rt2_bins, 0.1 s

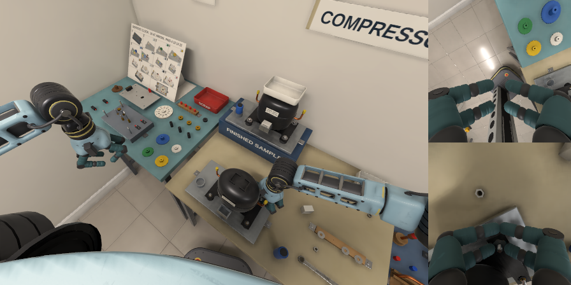R 385 -123 827, 0 0 -100, -78 -62 0, 0, tips 19 -7 108, 19 7 108, -19 14 109, -19 -15 109. L 317 388 1037, 0 0 -100, 63 -77 0, 14, tips 19 15 109, 19 -15 109, -19 -15 109, -19 15 109. Base. Camera 125 18 1492, 58 13 -80, 22 -97 0

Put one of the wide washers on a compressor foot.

0 128 128 128 128 128 128 255 128 128 128 128 129 129 128 128 128 128 128 128 128 128 128 128 128 128 223 128 128 128 128 128 128 128 128 128 128 128 128 128 128 128
